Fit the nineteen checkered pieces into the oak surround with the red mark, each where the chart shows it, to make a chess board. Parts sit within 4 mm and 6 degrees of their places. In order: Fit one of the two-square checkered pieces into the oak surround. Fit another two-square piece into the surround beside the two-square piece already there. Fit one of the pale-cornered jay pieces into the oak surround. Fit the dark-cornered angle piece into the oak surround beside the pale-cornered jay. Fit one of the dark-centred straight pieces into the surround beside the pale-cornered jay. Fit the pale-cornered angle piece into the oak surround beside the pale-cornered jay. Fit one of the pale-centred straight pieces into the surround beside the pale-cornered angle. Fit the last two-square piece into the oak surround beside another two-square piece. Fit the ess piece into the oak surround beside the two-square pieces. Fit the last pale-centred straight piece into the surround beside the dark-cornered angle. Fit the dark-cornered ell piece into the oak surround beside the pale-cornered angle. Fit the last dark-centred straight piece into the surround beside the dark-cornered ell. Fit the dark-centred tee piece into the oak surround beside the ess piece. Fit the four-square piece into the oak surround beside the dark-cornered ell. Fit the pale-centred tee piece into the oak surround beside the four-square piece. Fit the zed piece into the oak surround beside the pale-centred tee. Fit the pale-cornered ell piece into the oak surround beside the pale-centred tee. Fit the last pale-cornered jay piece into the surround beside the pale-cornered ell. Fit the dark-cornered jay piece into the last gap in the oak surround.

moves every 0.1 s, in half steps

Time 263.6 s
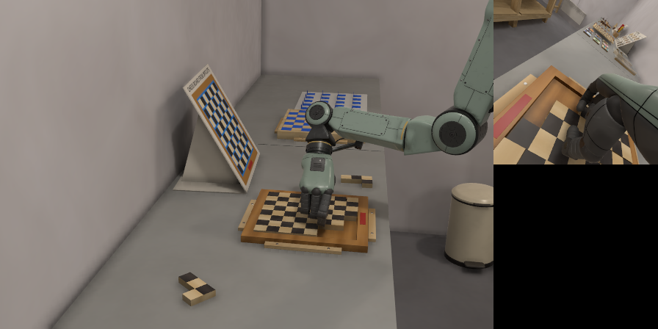C520 R546660588500600496480497402019t523530629i523583631m508553587r486548578e617596572

hold
R500498500r500500501
R502490501
R502478504500502500500
R509470515500510500500
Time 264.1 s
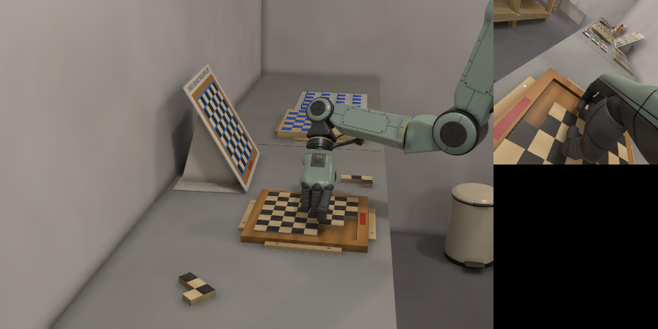C520 R546656589500600497479497402019t523530629i523583631m508552589r486549580e618596572

R520464535500522500500
R534470558500534500500
R546484580500546500500
R553498594500556500500
R555502598500560500500
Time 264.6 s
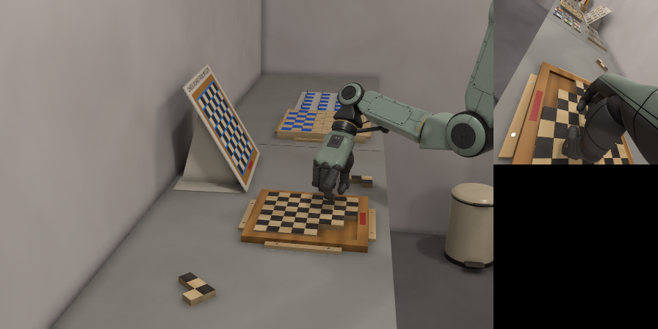C520 R556651606498600496446496416019t523530629i523583631m508552589r486549580e626597572

R555500598501558498500
R554500597501558498500
R555500598501558498500
R555502598504558498500
R555500598504560498500
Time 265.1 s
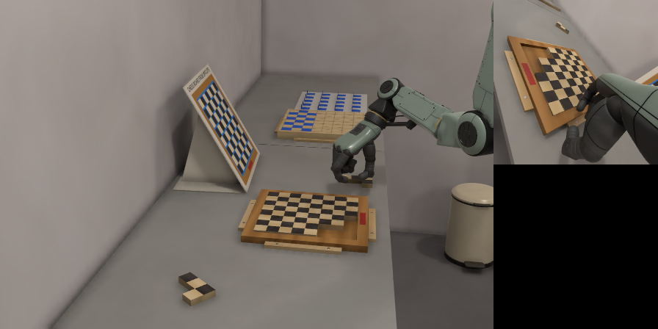C520 R573651636496600497407496463019t523530629i523583631m508552589r486549580e632598573

R555500598503560499500
R553504594503558499500
R549514589502552497500
R538522573502542497500
R526524548503528499500
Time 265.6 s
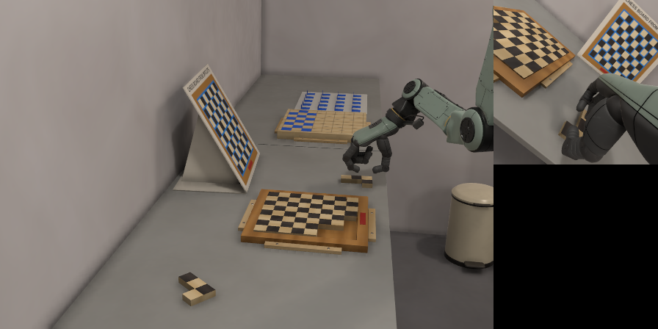C520 R586655659496600499401496510019t523530629i523583631m508552589r486549580e634597577

R514520526503516499500
R505510510
hold
hold
R500510500
